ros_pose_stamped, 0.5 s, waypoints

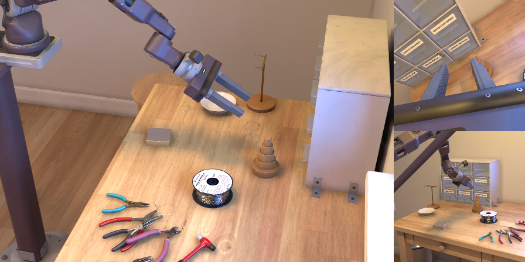R 738 -94 184, 84 3 -54, -16 -94 -30, 44. Camera 922 -1357 1006, -19 79 -58, 97 23 0
pose: {position: {x: 0.7380, y: -0.0938, z: 0.1841}, orientation: {x: -0.866, y: 0.143, z: -0.469, w: 0.097}}
gripper: {position: 0.0443}

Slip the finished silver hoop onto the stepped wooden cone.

finished: true
